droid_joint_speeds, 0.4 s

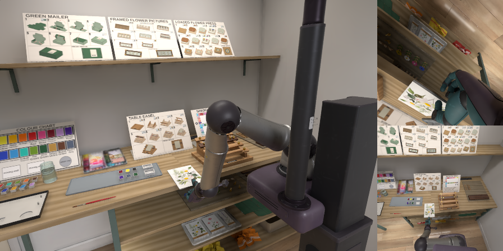R joints -88 65 -26 116 -106 30 6, 416 277 0, 100 -2 1, 1 0 -100, 11, tips 17 28 106, 18 66 108, 6 43 74, -10 40 66, -22 39 60. Torso joints 690. Base. Camera -432 641 580, 89 -37 -27, -40 -92 -4

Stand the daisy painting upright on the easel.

[0.08, 0.01, -0.03, -0.04, -0.09, -0.03, 0.02, 0.88, 0.000, 0.000, 0.000, 0.000, 0.000, 0.000, 0.000, 0.000, 0.000, 0.000, 0.000, 0.000, 0.000, 0.000, 0.000, 0.000, 0.000, 0.000, 0.000]
